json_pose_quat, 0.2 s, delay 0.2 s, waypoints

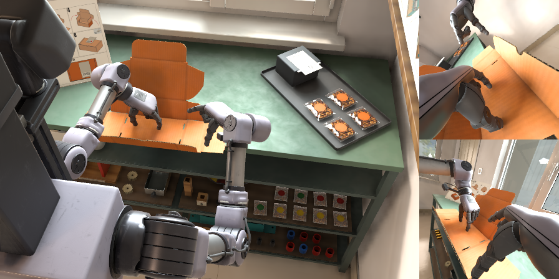R 592 -172 894, 9 55 -83, 76 51 42, 71, tips 15 -12 123, 26 105 124, 5 43 74, -11 40 66, -27 37 60. L 645 19 817, 6 -1 -100, -4 100 -1, 46, tips 15 -3 124, 24 -85 125, 5 -43 73, -11 -41 64, -27 -38 58. Base. Camera -281 -364 1866, 64 12 -76, 16 -99 -2
{"right": {"position": [0.592, -0.172, 0.894], "rotation": [0.083, -0.411, -0.864, -0.280], "gripper": 0.071, "thumb": [0.015, -0.012, 0.123], "index": [0.026, 0.105, 0.124], "middle": [0.005, 0.043, 0.074], "ring": [-0.011, 0.040, 0.066], "little": [-0.027, 0.037, 0.060]}, "left": {"position": [0.645, 0.019, 0.817], "rotation": [0.032, -0.019, 0.999, -0.004], "gripper": 0.046, "thumb": [0.015, -0.003, 0.124], "index": [0.024, -0.085, 0.125], "middle": [0.005, -0.043, 0.073], "ring": [-0.011, -0.041, 0.064], "little": [-0.027, -0.038, 0.058]}, "base": [0.000, 0.000, 0.000]}

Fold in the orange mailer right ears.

{"right": {"position": [0.657, -0.202, 0.864], "rotation": [0.191, -0.497, -0.807, -0.257], "thumb": [0.015, -0.013, 0.122], "index": [0.026, 0.105, 0.125], "middle": [0.005, 0.044, 0.075]}, "left": {"position": [0.639, 0.020, 0.799], "rotation": [0.026, -0.021, 0.999, -0.003], "gripper": 0.044, "thumb": [0.015, -0.006, 0.124], "index": [0.024, -0.086, 0.126], "middle": [0.005, -0.043, 0.072]}}
